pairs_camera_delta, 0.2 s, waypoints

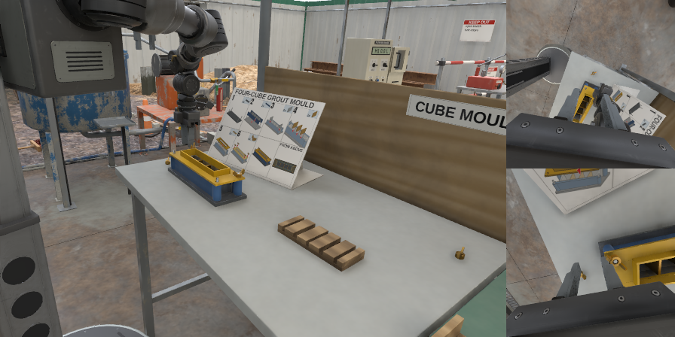R -238 -96 1262, -4 93 35, 59 31 -75, 38. L -359 -409 1156, -4 93 35, 67 -24 70, 40. Base. Camera 1277, 4 -93 -36

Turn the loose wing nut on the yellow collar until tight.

R: position x=+28 y=+0 z=+4 rotation rx=+0.3 ry=+0.0 rz=-0.1 | L: position x=+1 y=+0 z=+0 | base forward=+0 left=+0 turn_left=+0.0
